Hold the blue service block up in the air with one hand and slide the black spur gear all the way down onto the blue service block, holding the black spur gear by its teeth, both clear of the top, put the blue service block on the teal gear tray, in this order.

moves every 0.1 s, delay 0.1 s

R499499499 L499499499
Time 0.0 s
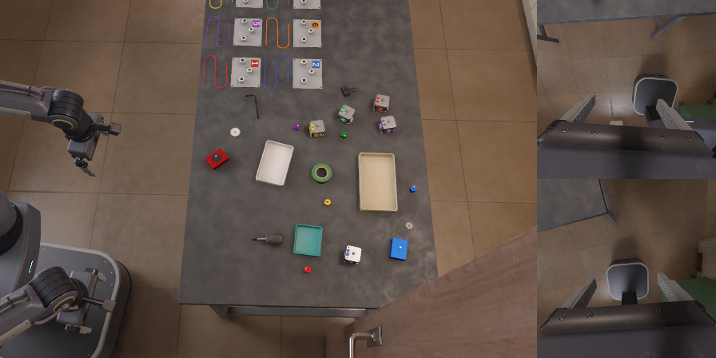C568 R397793290500600500484500401110e340712241 L389788387500600500483500401110e316701389

B502502502
B507506506
B514511511
B521518517
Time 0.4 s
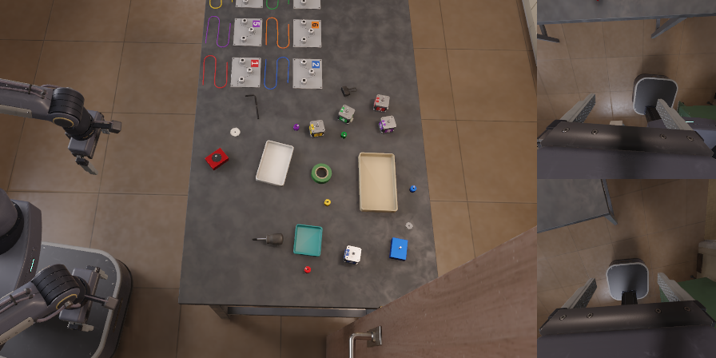C568 R400793293500600500486500401110e344712244 L391787390500600500485500401110e318701391

R500500501 B528524524
B534529529
L499500501 B540534534
B544538537
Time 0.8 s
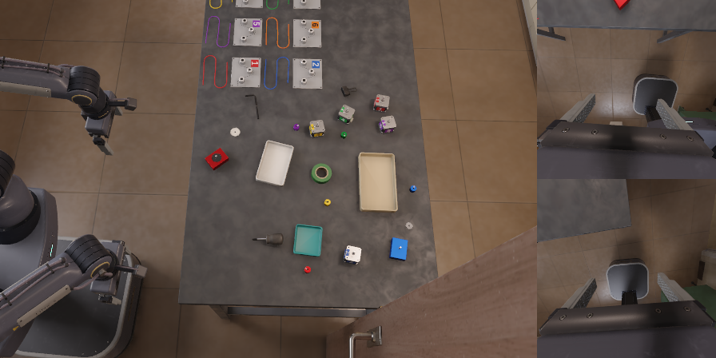C568 R414793309500600500493500400110e358712254 L398788405500600500492500400110e324701399

B548541540
B551545544
B552546545
B553547546
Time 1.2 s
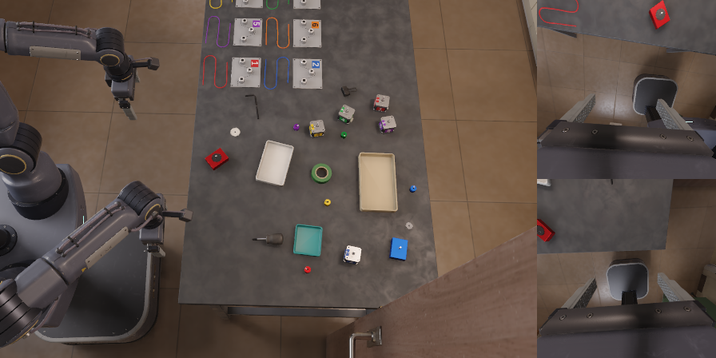C568 R437793339500600500505500400110e387712277 L409788433499600500504500400110e336701417

B554548546
B554548546
B551545543
B550543543
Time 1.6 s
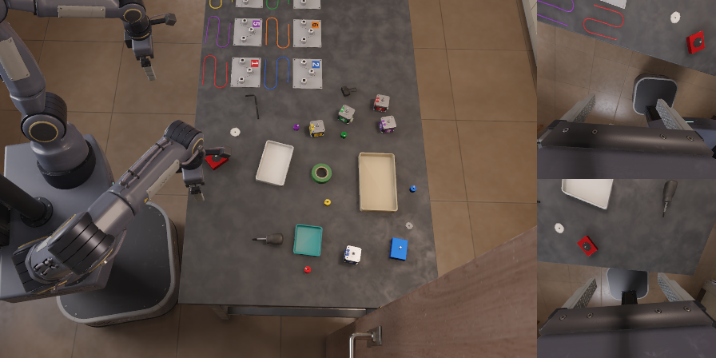C568 R457793376500600500518500402110e415712307 L417788465499600500517500402110e346701439

B546539539
B540535535
B535531530
B530526526
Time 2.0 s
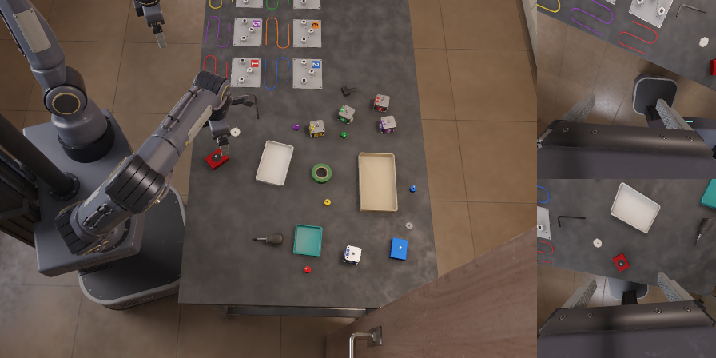C568 R470793411500600500530500405110e440712341 L420788494500600500529500404110e353701463

B523519519
B517514514
B510508508
hold
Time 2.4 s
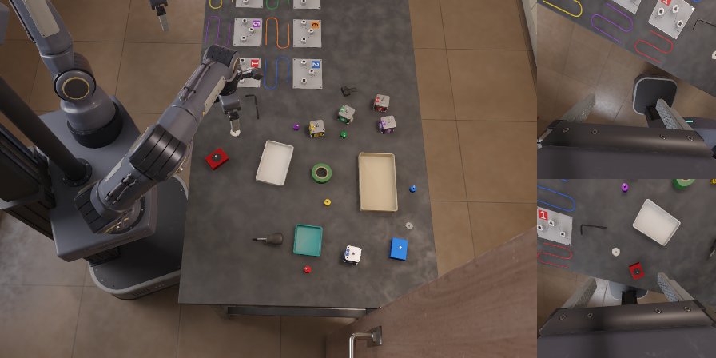C568 R474793423500600500534500406110e447712352 L420788504500600500533500406110e355701470

hold
hold
R500500500
hold
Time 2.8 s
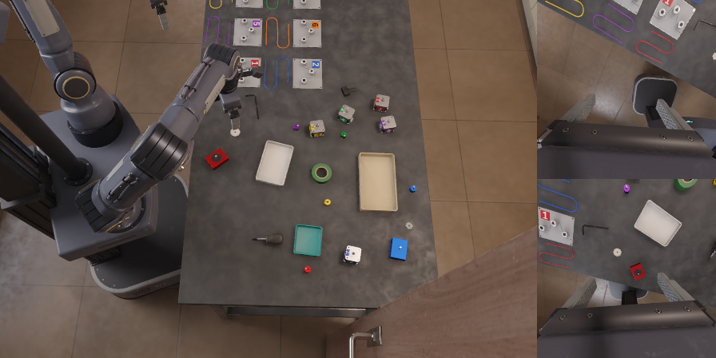C568 R474793424500600500534500406110e447712353 L420788505500600500533500406110e355701471

hold
hold
R507501493501501498466 L502501492500499500460
R516503486501502496500 L505504485500498500460
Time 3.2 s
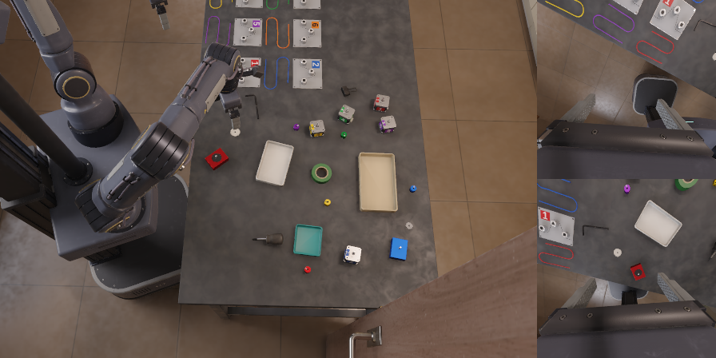C568 R474793424500600500534500406110e448712354 L420788505500600500534500406110e355701471

R527505478502504495500 L508507477500496500460
R533507473502505493500 L510508472500495500500
R538508469503506491500 L512510467500495500460
R540508468503506491500 L513511465500494500460
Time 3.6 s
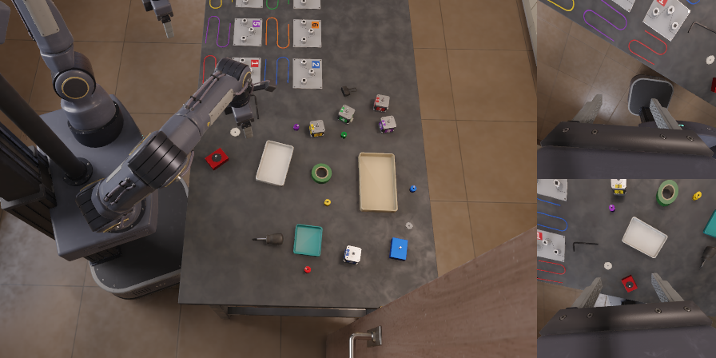C568 R487796414509600502528500404081e447711348 L424791495499600500539500408079e356701471

R542508466502506491500 L513512464500494500472
R542509466502506491500 L514512463500494499500
R542509467502506490500 L514512462500493499500
R541508468502506490500 L514511462500493499500
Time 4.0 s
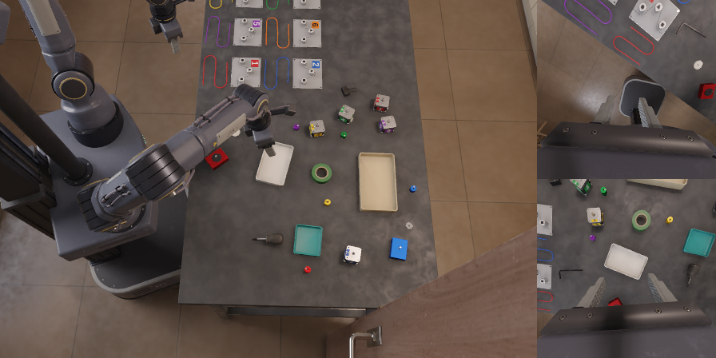C568 R504800401522598504519500402076e447711342 L430797480500600500547500412044e361702472

R541508468501506490500 L514512463499494500500
R541508467501506490500 L514512463499494500500
R541508467501506490500e509508492 L514512463499494500500
R541508467501506490500 L514511462500494500500
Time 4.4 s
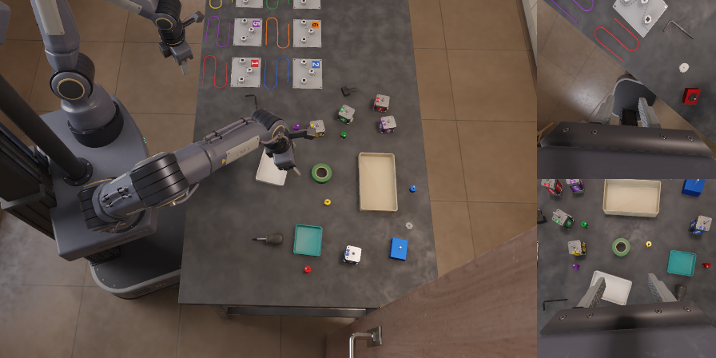C568 R525804385537593503510500400076e449714338 L437802462499600500556500417044e372702473

R540509468501506491500 L514511462500493499500
R540508468500506491500 L514512463500493499500
R542508468500506490500 L514513462499493500500
R541508468500506490500 L514512463499494500500
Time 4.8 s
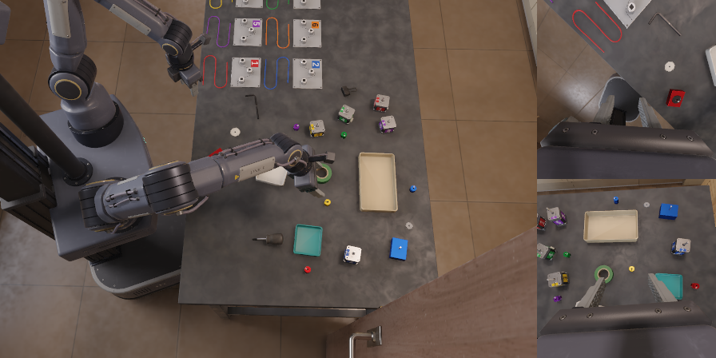C568 R540807373548588501502500400076e453717337 L443807448500600500563501423044e382703471

R540508468500506490500 L514511464500494499500
R541508467500507490500 L514512463500494499500
R540508469499506490500 L514512464500494500500
R541508469499506490500 L514512464500494500500
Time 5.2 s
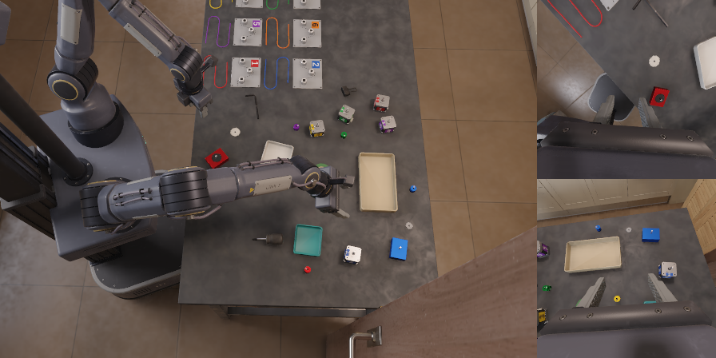C568 R558811360559581496493500400076e460723337 L450812433500600500570500429044e395705464

R540508469499506490500e520524501 L513513466499494499500
R539508469499506491500 L511515468499495499500
R538511470499505491500 L510517471500496500500
R535515473499504492500 L510517474500497500500
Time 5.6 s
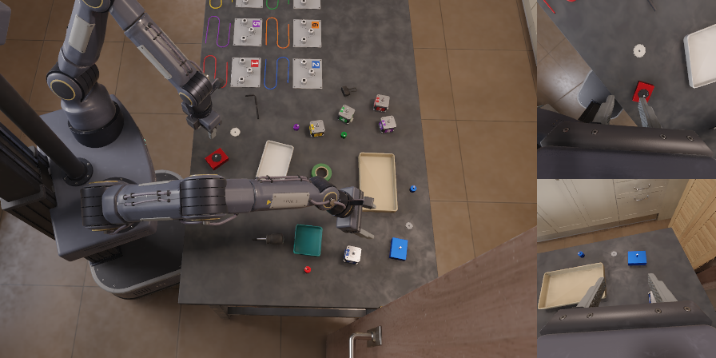C568 R576816346568572489484500401076e468733337 L455819418500600500576500435044e406708455

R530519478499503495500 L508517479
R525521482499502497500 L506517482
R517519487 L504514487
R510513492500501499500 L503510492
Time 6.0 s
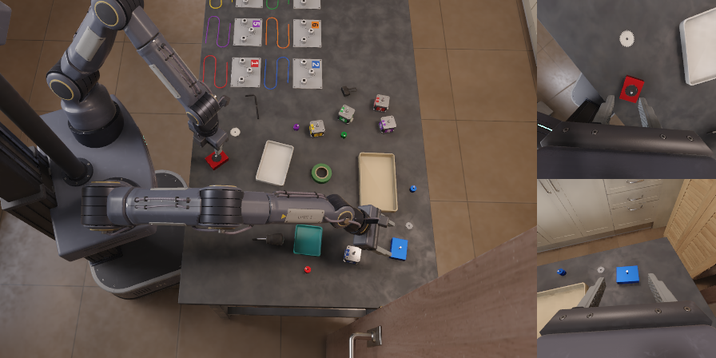C568 R588824337572568486481500402076e475747336 L459826409499600501577501436044e415713447

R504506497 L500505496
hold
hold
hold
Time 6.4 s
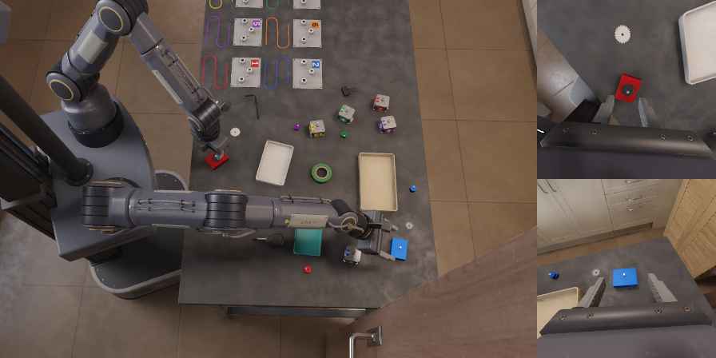C568 R590827335573567485480500402076e478752336 L460828408500600500577501436044e417715444

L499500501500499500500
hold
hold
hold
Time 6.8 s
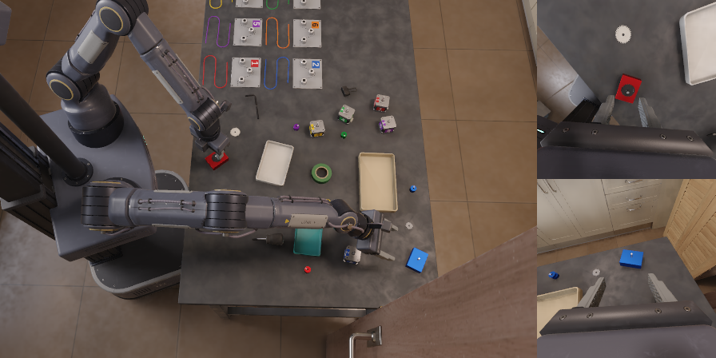C568 R590827335573567485480500402076e478752336 L460829408500600500578501437044e417715444

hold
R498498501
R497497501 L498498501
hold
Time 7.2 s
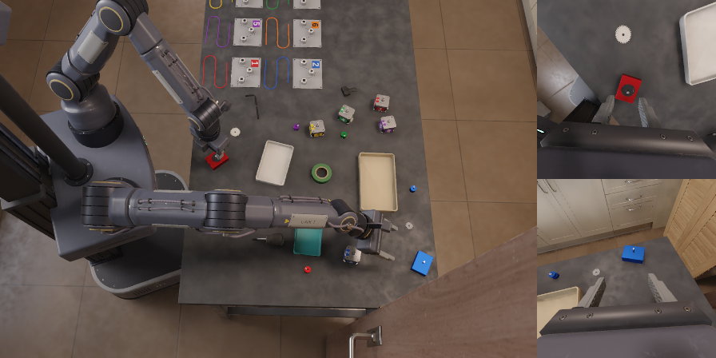C568 R590827336573567485480500402076e478752336 L460829408500600500578501437044e417715444

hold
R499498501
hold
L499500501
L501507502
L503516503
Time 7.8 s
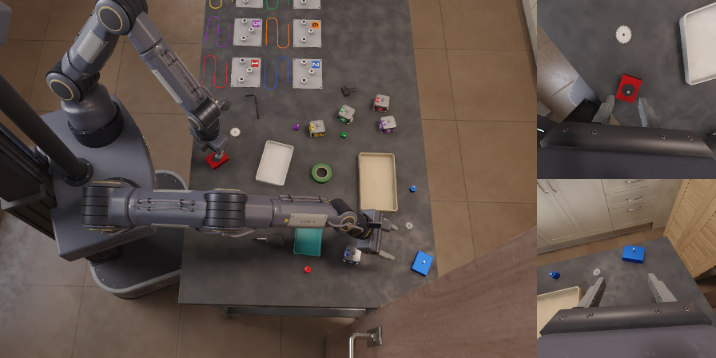C568 R590827336573567485480500402076e477752336 L459828408500600500578501437044e417714444

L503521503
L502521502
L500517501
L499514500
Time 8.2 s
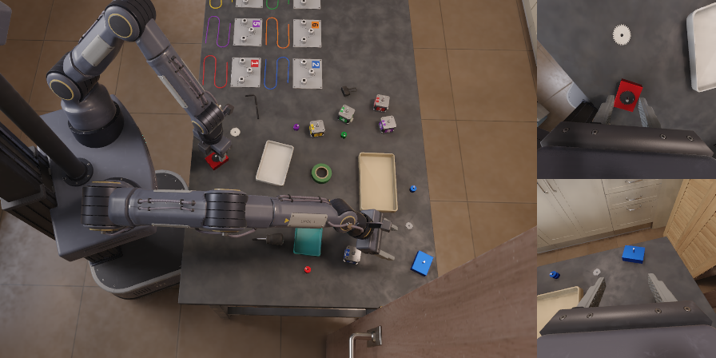C568 R590827336573567485480500402076e477752336 L461837409499600500578501437044e423719442

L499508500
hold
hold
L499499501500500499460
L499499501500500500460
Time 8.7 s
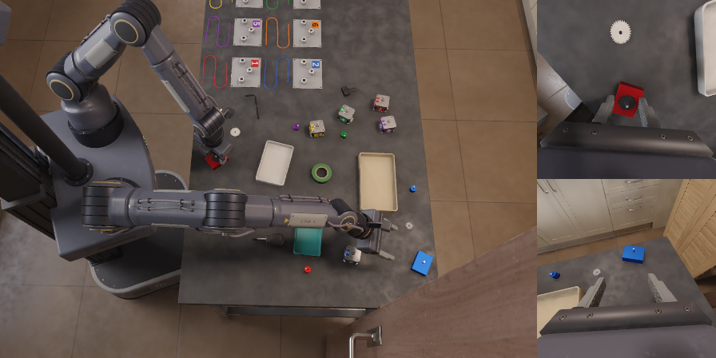C568 R590827336573567485480500402076e477751336 L461840409499600500578501437044e424720441

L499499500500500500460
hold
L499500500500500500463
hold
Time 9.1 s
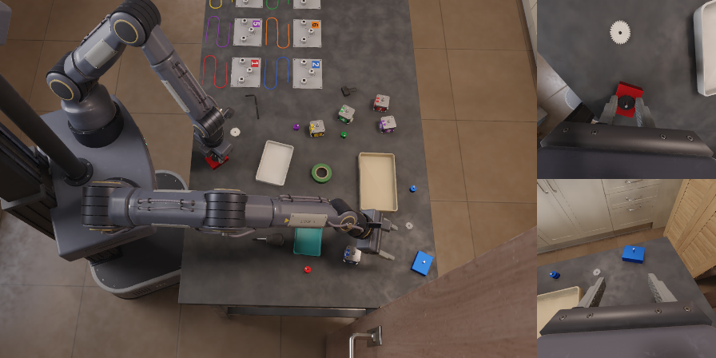C568 R590827336573567485480500402076e477751336 L461840409500600501578501437031e424720441

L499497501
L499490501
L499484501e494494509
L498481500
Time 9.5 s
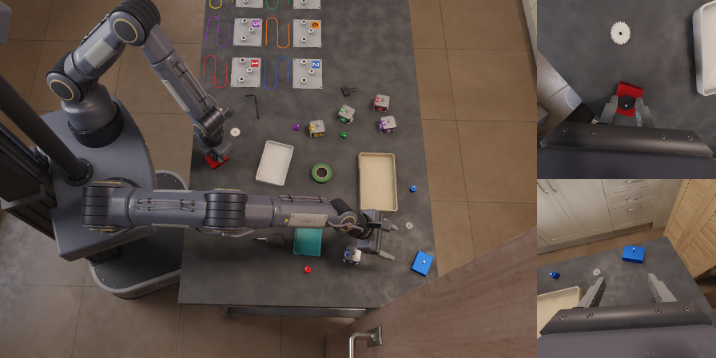C568 R590827336573567485480500402076e477752336 L461839409499600501578501437031e423720442

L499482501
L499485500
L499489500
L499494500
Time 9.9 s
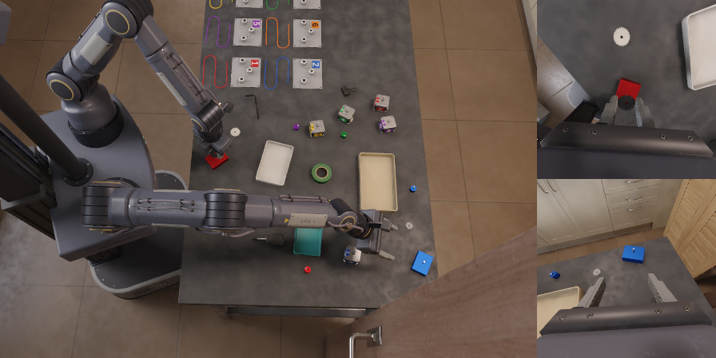C568 R590827336573567485480500402076e477751336 L461832409500600501578501437031e420717444

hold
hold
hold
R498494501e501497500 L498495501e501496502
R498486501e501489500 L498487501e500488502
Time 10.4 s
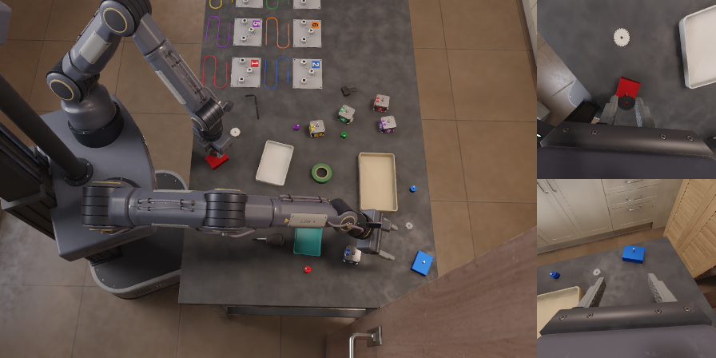C568 R590827336573567485480500402076e477751336 L461830409499600501578501437031e419715445

R499479501e501483500 L499480501e500481501
R499479501e501482500 L499480500e501480500
R499484500e501486500 L499484500e502485500
R498492500e501494500 L499492500e501493500
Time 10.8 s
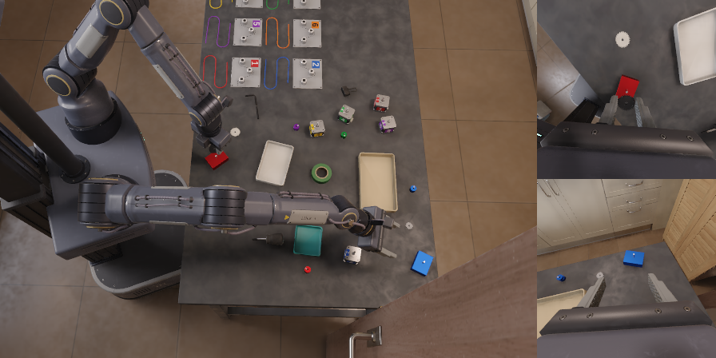C568 R590820336573567485480500402076e477745336 L461823409500600501578501437031e419709445

hold
hold
R499497501
hold
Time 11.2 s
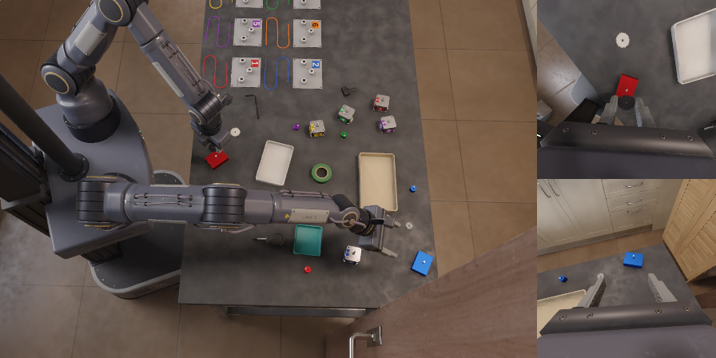C568 R590818336573567485480500402076e477743336 L461821409499600501578501437031e419707445

B501500500
B509497498
B523493495
B538488492
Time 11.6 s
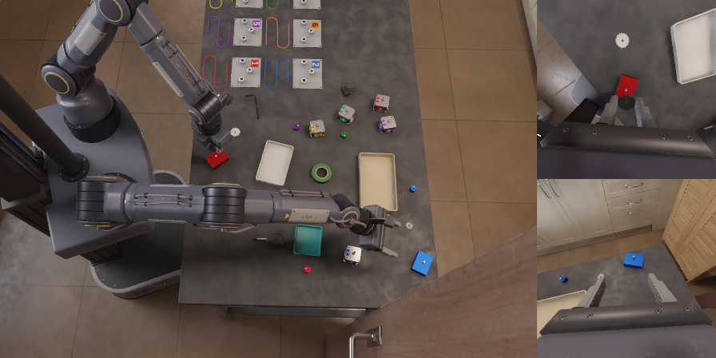C568 R590818336573567485480500402076e479743336 L462821408500600501578501437031e420707445

B545486491
B545486491
B536489492
B521494495
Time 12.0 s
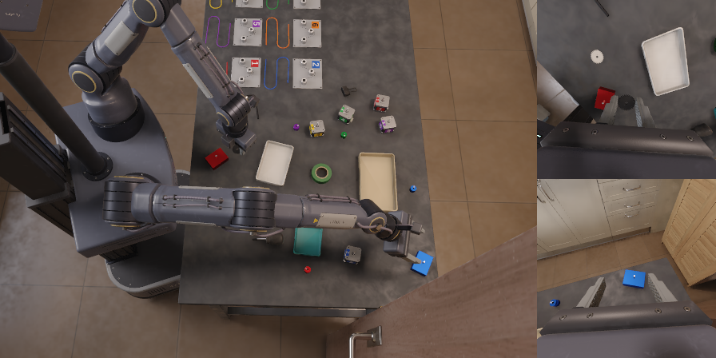C568 R608819331572567483477500403076e495743334 L481822407499600501576501435031e440708444

hold
hold
hold
hold
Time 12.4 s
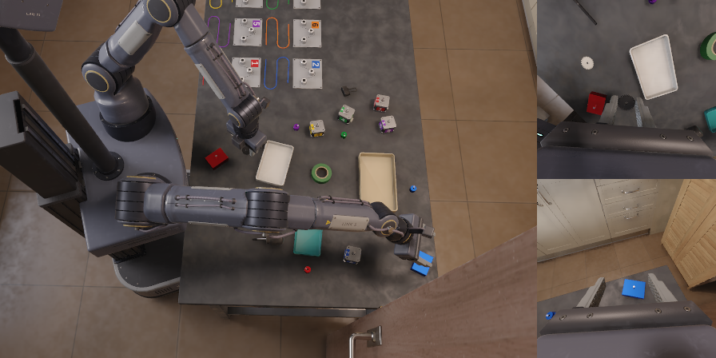C568 R612817329572567483477500403076e500742333 L486821406500600501575501434031e445707444

hold
hold
hold
R497500500500503500500
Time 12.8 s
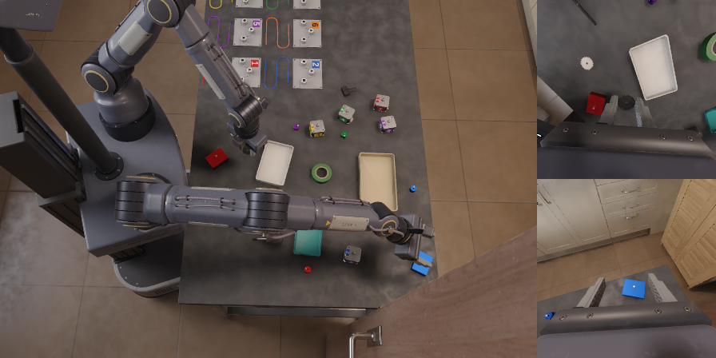C568 R613818329572567483476500403076e500743333 L486821406499600501575501434031e446707444

R496502500500506500500
R495504500500509500500
R493506498499512500500
R492510498499513499500
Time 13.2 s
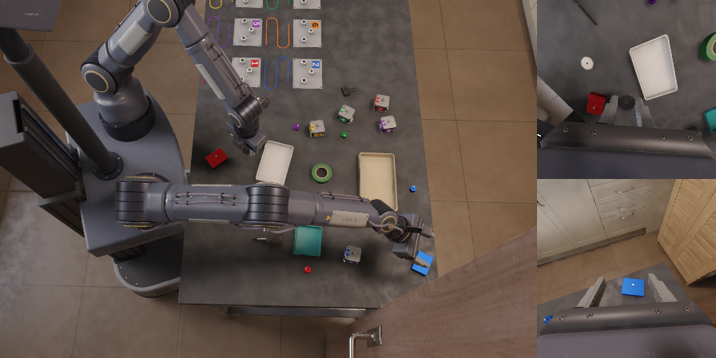C568 R612819329570567478469500405076e501743337 L486821406499600501575501434031e446707444

R493513498500511499500
R494514498500507500500
R496512499
R497507500499501500500
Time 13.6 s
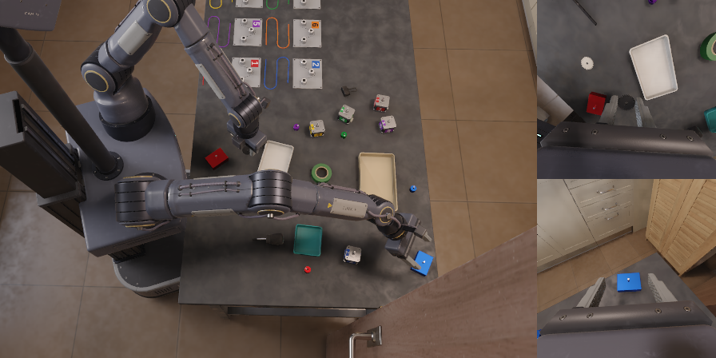C568 R609825327566567467455500411076e502745344 L486821406499600501575501434031e446707444

R498502501
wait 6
R498499500
hold
R499498500
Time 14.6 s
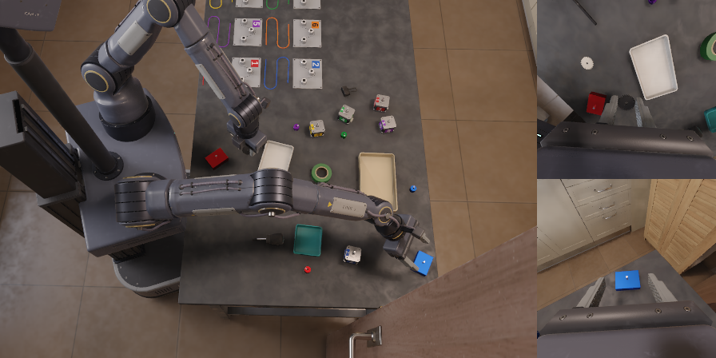C568 R609827327566567466454500411076e503747346 L486821406499600501575501434031e446707444

hold
R499500500
R501508499
R504516497
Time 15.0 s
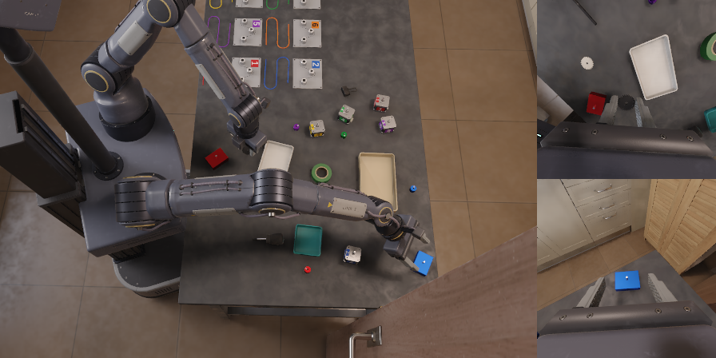C568 R609828327566567466454500411076e503747345 L486821406500600501575501434031e446707444

R505523497
R504524497
R502520499
R500514500
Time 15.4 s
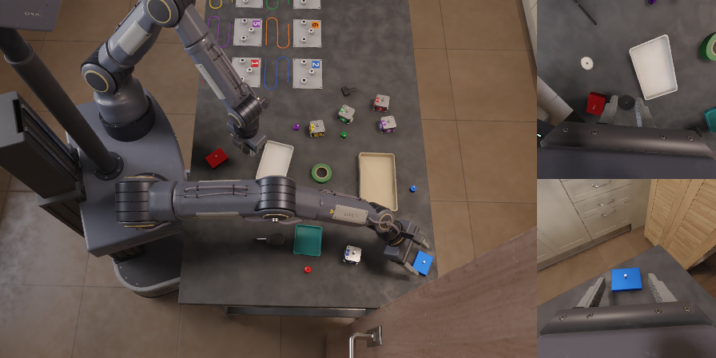C568 R611837326566567466454499411076e505756345 L486821406500600501575501434031e446707444

R499508501
hold
hold
R498498500500499500460
